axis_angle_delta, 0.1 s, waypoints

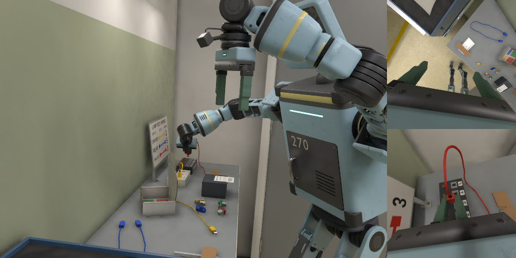R 267 -809 111, -34 -66 -67, -89 46 0, 17. L 538 234 486, 0 0 -100, 0 -100 0, 110. Base. Camera 876 907 542, -34 -93 -16, -94 34 5

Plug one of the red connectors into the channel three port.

right position: -0.1 0.1 -0.8; rotation: 0.12 0.49 0.86 0.2; gripper: 0.0
left position: 0.0 0.1 0.0
base: 0.0 0.0 0.0
